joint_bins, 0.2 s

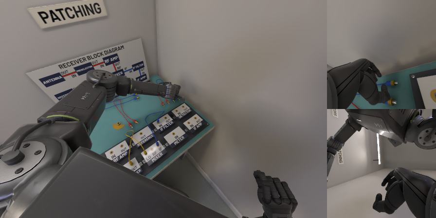R joints -50 11 16 135 158 -60 -154, 277 -187 1086, 91 42 8, -24 35 91, 12, tips 14 22 90, 14 57 91, 5 36 63, -8 34 55, -18 33 50. L joints 73 33 -104 79 24 -44 84, 650 153 882, 20 0 -98, -98 1 -20, 12, tips 14 -22 90, 14 -57 91, 5 -36 63, -8 -33 56, -18 -32 50. Torso joints 789. Base. Head 22 53. Camera 121 28 1451, 55 23 -80, 38 -92 0

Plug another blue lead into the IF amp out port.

128 128 128 128 128 128 128 39 128 128 128 128 128 128 128 128 128 128 128 128 128 128 128 128 128 128 128 128 128 128 39 128 128 128 128 128 128 128 128 128 128 128 128 128 128 128 128 128 128 128 128 128
